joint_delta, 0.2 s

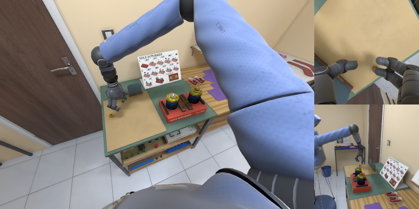R joints 111 5 -118 100 -61 16 38, 702 127 881, 0 0 -100, -82 57 0, 42, tips 0 -33 159, 15 32 160, -15 31 160. Torso joints 637. Head -12 47. Camera 135 -19 1453, 66 -14 -73, -21 -98 0

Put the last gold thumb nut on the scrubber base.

R481446496453508498452501t500500500i500500500m500500500
